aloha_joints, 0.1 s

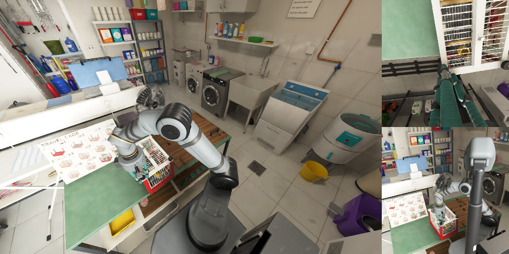R joints 65 -106 31 95 -17 64 -14, 418 113 211, 0 0 -100, 61 -79 0, 31. Torso joints 845. Base. Camera 6 117 847, 59 -47 -66, -62 -78 0
[1.130, -1.850, 0.533, 1.656, -0.303, 1.115, -0.243, 0.24, 0.845, 0.000, 0.000, 0.000]

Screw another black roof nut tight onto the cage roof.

[1.071, -1.799, 0.504, 1.708, -0.294, 1.087, -0.713, 0.24, 0.845, 0.000, 0.000, 0.000]
